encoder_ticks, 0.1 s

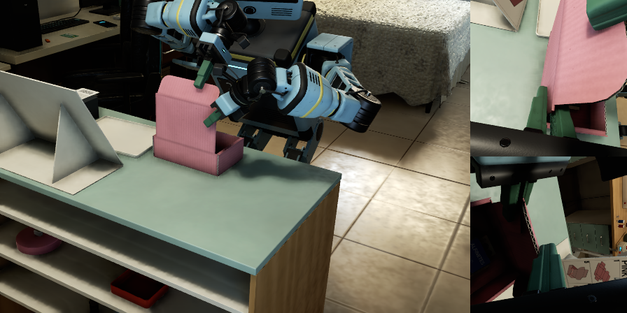R joints 152 0 -84 87 71 -96 -4, 559 76 242, 70 -3 -71, 71 -1 70, 0. L joints 121 40 -64 86 116 -81 -44, 579 125 154, -2 -69 -72, -100 4 0, 6. Torso joints 259. Base. Camera 1739 851 726, -78 -44 -44, -50 86 3
3775,2048,1089,3041,2852,956,2005,0,3428,2504,1323,3029,3366,1123,1549,6,259,0,0,2048

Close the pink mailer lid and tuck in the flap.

3772,2058,1057,3121,2817,963,2081,0,3426,2502,1319,3025,3363,1125,1552,0,259,0,0,2048
